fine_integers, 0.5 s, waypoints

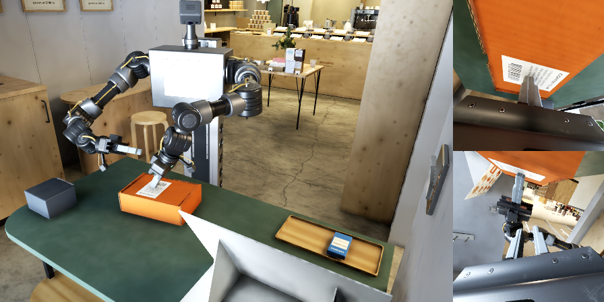R 555 -41 178, 10 99 -1, -86 8 -50, 20. L 613 51 90, -4 -47 -88, 100 -9 0, 0. Base. Camera 1512 514 672, -89 -20 -42, -23 97 2
55501,-4103,17836,-13641,8841,7383,2028,61290,5066,8955,20422,18638,-5066,0,0,0,0

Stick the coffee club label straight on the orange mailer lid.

55489,-4163,17806,-13657,8777,7391,2028,57634,5250,8585,20557,18563,-5121,0,-2,-1,-15
